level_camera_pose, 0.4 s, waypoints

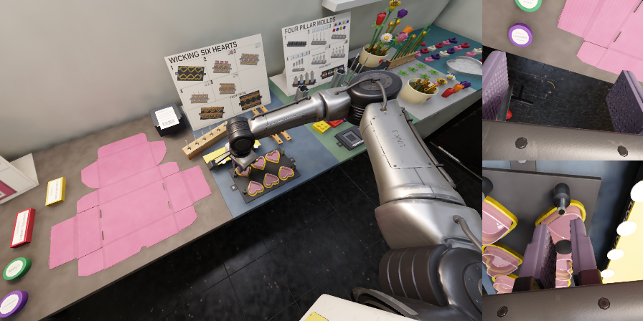R -2 548 320, 0 100 0, -68 0 73, 17. L -603 351 49, 0 100 0, 79 0 61, 94. Camera 1394, 0 85 53, 100 0 0
R499637330500600500432500573017 L349588262500600500579500561094

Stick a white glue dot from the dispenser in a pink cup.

R501643330500600500432500574016
